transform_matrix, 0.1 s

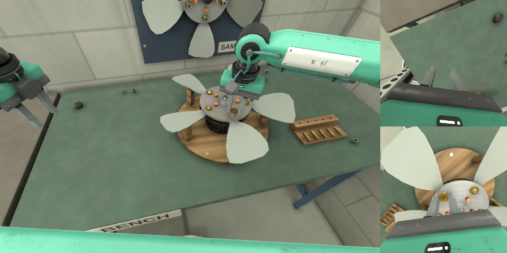R 538 -118 140, -1 0 -100, 31 95 0, 23. L 423 395 205, 0 0 -100, 97 -25 0, 40. Base. Head 3 50. Camera 131 5 532, 64 3 -77, 5 -100 0
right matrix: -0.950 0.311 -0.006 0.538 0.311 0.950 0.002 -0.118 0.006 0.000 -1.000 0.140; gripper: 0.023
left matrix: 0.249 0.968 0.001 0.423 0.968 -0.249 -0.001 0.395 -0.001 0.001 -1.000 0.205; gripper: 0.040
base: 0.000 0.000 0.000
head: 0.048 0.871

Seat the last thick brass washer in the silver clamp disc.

right matrix: -0.950 0.311 -0.007 0.538 0.311 0.950 0.001 -0.118 0.007 -0.002 -1.000 0.128; gripper: 0.000
left matrix: 0.250 0.968 0.001 0.423 0.968 -0.250 -0.002 0.395 -0.002 0.001 -1.000 0.205
head: 0.045 0.872
